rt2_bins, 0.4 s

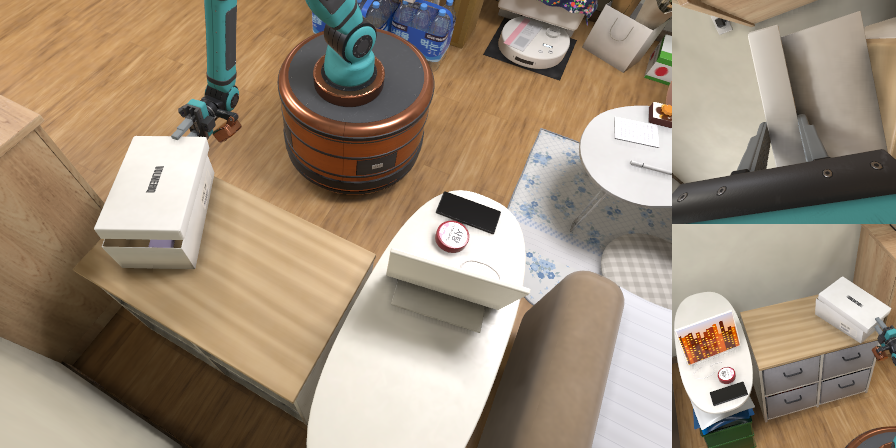R 707 -191 651, 99 11 11, 10 5 -99, 35. Camera 1209 577 1580, -45 -24 -86, -48 88 0

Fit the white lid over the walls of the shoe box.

0 128 128 124 128 129 128 255
